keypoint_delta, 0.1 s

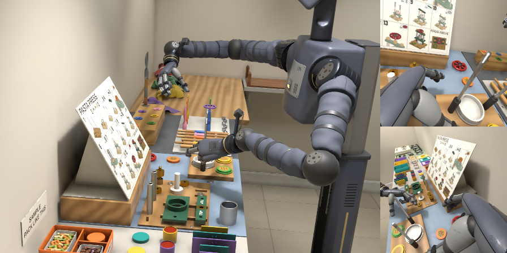R -23 463 1852, 49 73 -47, -70 0 -72, 89, tips 15 -5 124, 24 99 125, 6 99 125, -9 40 66, -21 39 59. L 91 617 1597, -7 64 77, 100 1 8, 96, tips 15 12 123, 23 -103 125, 6 -104 125, -10 -41 66, -21 -39 60. Base. Camera 1521, 2 31 95, 100 -6 0

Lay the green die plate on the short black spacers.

R500500500497500497503500503t500501500i500500500m500501500r500500500l500500500 Lt500501500i501497498m500498500r500500500l501500499 B500500500
